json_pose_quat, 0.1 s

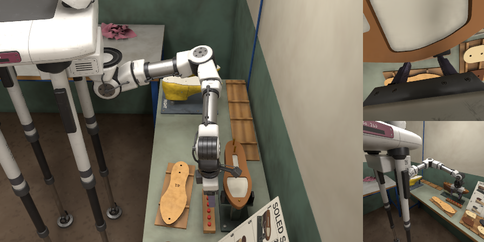R 555 -411 98, 11 -2 -99, -18 -98 0, 68. Base. Camera 345 -1068 1041, 12 73 -67, 99 -16 0
{"arm": {"position": [0.555, -0.411, 0.098], "rotation": [0.003, 0.994, -0.091, 0.053], "gripper": 0.068}, "base": [0.000, 0.000, 0.000]}

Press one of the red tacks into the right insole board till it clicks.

{"arm": {"position": [0.564, -0.416, 0.079], "rotation": [0.014, 0.984, -0.090, 0.155]}}
